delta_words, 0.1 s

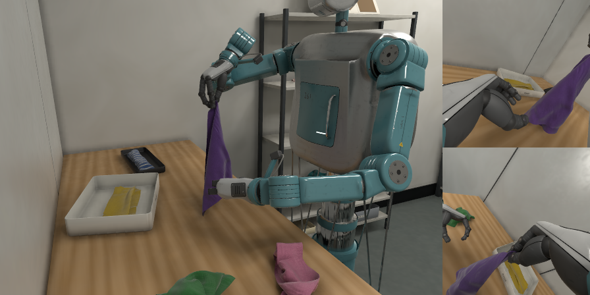R -31 169 1031, -11 99 -7, -79 -13 -60, 0, tips 13 41 125, 22 47 125, 5 49 124. L 13 371 872, -8 38 92, 100 0 9, 35, tips 15 -22 124, 21 -72 125, 4 -72 125. Base. Camera 532, -1 29 96, 100 2 0

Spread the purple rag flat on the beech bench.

R right 3 down 1 away 1 ccw 8t505530487i497483492m500493496 L left 5 up 1 away 3 cw 1 open 1t500500500i500501500m500500500 B500500500
